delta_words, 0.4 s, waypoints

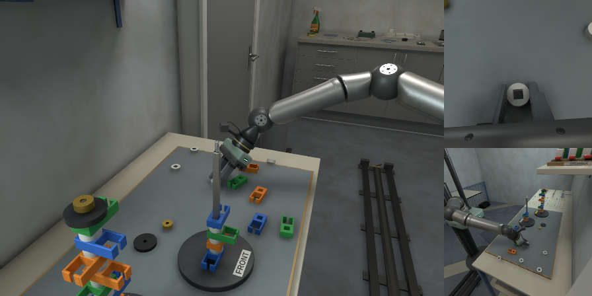R -10 536 821, -59 77 -26, -40 0 92, 28. Base. Camera 566, 1 46 89, 100 -2 0

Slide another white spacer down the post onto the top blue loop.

R up 54 near 18 tipaway 0 close 28 B500499500
